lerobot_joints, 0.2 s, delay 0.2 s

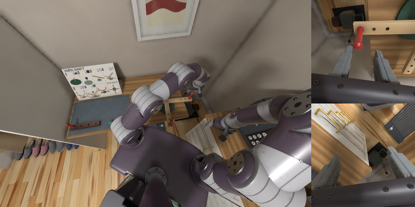R joints 10 2 31 127 3 19 -13, 326 -230 244, -1 1 -100, 0 100 1, 94. L joints -27 48 21 61 -14 41 55, 585 -31 199, 21 6 -98, -31 95 -1, 44. Torso joints 819. Base. Camera 36 26 879, 43 21 -88, 42 -91 -1
{"right_j1.pos": 10.1, "right_j2.pos": 1.8, "right_j3.pos": 31.2, "right_j4.pos": 127.4, "right_j5.pos": 2.7, "right_j6.pos": 19.0, "right_j7.pos": -12.8, "right_grip.pos": 100, "left_j1.pos": -27.1, "left_j2.pos": 47.6, "left_j3.pos": 21.4, "left_j4.pos": 60.8, "left_j5.pos": -13.8, "left_j6.pos": 40.5, "left_j7.pos": 54.8, "left_grip.pos": 46, "t1.pos": 818.6, "forward.pos": 0.0, "left.pos": 0.0, "turn_left.pos": 0.0}

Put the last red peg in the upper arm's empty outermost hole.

{"right_j1.pos": 10.1, "right_j2.pos": 1.8, "right_j3.pos": 31.1, "right_j4.pos": 127.4, "right_j5.pos": 2.6, "right_j6.pos": 19.0, "right_j7.pos": -12.7, "right_grip.pos": 100, "left_j1.pos": -21.5, "left_j2.pos": 27.1, "left_j3.pos": 28.5, "left_j4.pos": 80.8, "left_j5.pos": -11.3, "left_j6.pos": 35.3, "left_j7.pos": 49.0, "left_grip.pos": 50, "t1.pos": 818.5, "forward.pos": 0.0, "left.pos": 0.0, "turn_left.pos": 0.0}
